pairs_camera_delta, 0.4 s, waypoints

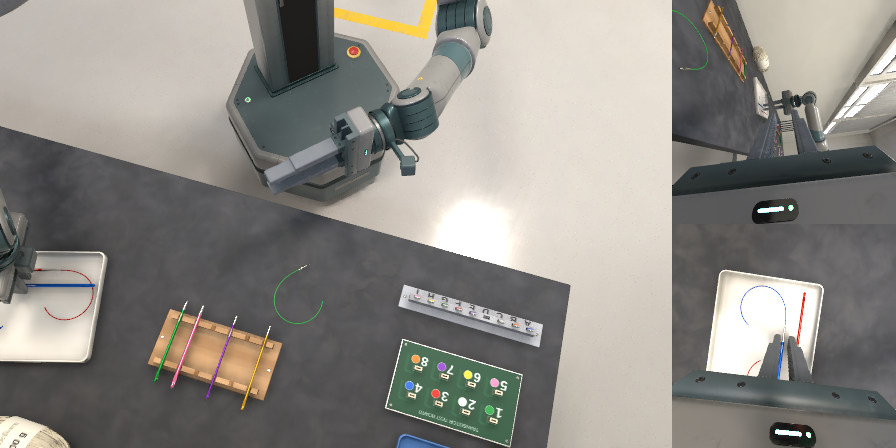R -542 99 916, -31 36 88, 1 -93 38, 14. L -96 -69 846, -88 45 -17, 0 -35 -94, 28. Camera 1775, 0 -35 -94

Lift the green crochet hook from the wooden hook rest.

R: position x=+13 y=-3 z=-19 rotation rx=+0.1 ry=-0.9 rz=-2.4 | L: position x=+11 y=-1 z=+1 rotation rx=+16.4 ry=-8.3 rz=+3.1 grip=-3
